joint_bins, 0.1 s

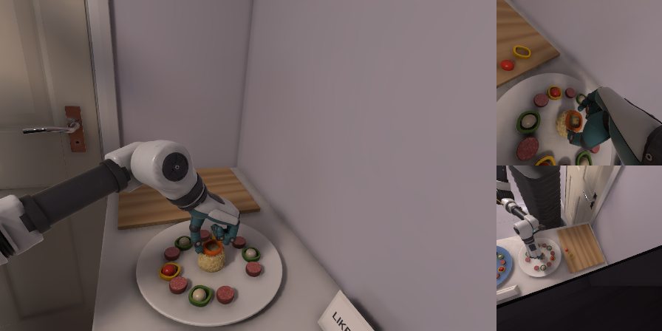R joints 11 32 91 18 -68 24, 496 -462 59, 0 0 -100, 93 -38 0, 29, tips 15 16 124, 15 76 125, 6 43 73, -10 40 64, -22 40 58. Torso joints 438. Base. Camera 157 -765 432, 75 53 -39, 61 -79 11

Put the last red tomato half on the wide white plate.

133 122 129 121 121 130 76 128 128 128 128 128 128 128 128 128 128 128 128 128 128 128 128 128 128 128
